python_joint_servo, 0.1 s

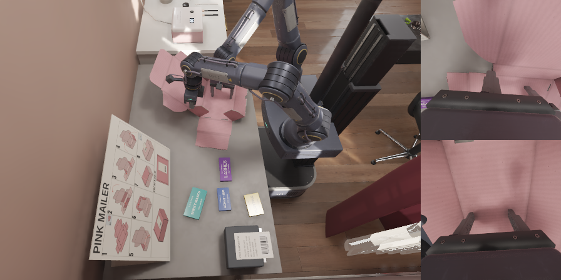R joints -35 31 -11 110 -16 49 -42, 391 -61 15, 0 0 -100, 98 -19 0, 77. L joints -16 40 13 78 -29 70 26, 529 55 87, 8 -1 -100, -18 -98 0, 0. Torso joints 365. Base. Camera 484 699 878, -3 -51 -86, -100 4 1
right.servo_j([-0.614, 0.546, -0.188, 1.921, -0.288, 0.857, -0.730])
right.gripper.move(0.077)
left.servo_j([-0.271, 0.704, 0.219, 1.363, -0.512, 1.215, 0.461])
left.gripper.move(0.000)
torso.move(0.365)
base.move(0.000, 0.000, 0.000)

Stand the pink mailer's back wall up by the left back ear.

right.servo_j([-0.613, 0.568, -0.201, 1.932, -0.292, 0.819, -0.701])
right.gripper.move(0.078)
left.servo_j([-0.281, 0.605, 0.213, 1.529, -0.542, 1.090, 0.521])
torso.move(0.363)
